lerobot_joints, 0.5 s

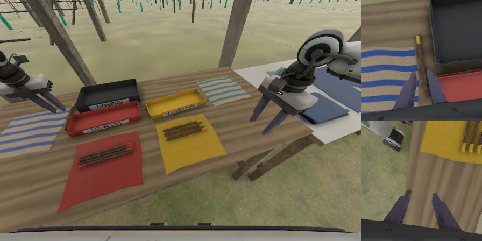R joints 100 61 -94 108 -84 93 -63, 434 -296 112, 0 0 -100, 94 34 0, 54. L joints 80 60 -70 54 77 -85 13, 561 575 75, 19 6 -98, 34 -94 1, 27. Torso joints 347. Base. Head 0 49. Camera 148 0 463, 66 0 -75, 0 -100 0
{"right_j1.pos": 100.1, "right_j2.pos": 60.9, "right_j3.pos": -93.5, "right_j4.pos": 108.0, "right_j5.pos": -83.7, "right_j6.pos": 93.4, "right_j7.pos": -62.7, "right_grip.pos": 42, "left_j1.pos": 79.9, "left_j2.pos": 60.3, "left_j3.pos": -69.7, "left_j4.pos": 54.4, "left_j5.pos": 77.1, "left_j6.pos": -85.0, "left_j7.pos": 12.7, "left_grip.pos": 21, "t1.pos": 347.2, "forward.pos": 0.0, "left.pos": 0.0, "turn_left.pos": 0.0, "pan.pos": 0.0, "tilt.pos": 48.8}

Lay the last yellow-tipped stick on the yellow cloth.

{"right_j1.pos": 100.1, "right_j2.pos": 60.9, "right_j3.pos": -93.5, "right_j4.pos": 108.0, "right_j5.pos": -83.6, "right_j6.pos": 93.4, "right_j7.pos": -62.7, "right_grip.pos": 42, "left_j1.pos": 78.9, "left_j2.pos": 59.9, "left_j3.pos": -69.7, "left_j4.pos": 53.8, "left_j5.pos": 76.8, "left_j6.pos": -83.4, "left_j7.pos": 13.5, "left_grip.pos": 21, "t1.pos": 347.2, "forward.pos": 0.1, "left.pos": 0.1, "turn_left.pos": 0.0, "pan.pos": 0.1, "tilt.pos": 48.8}
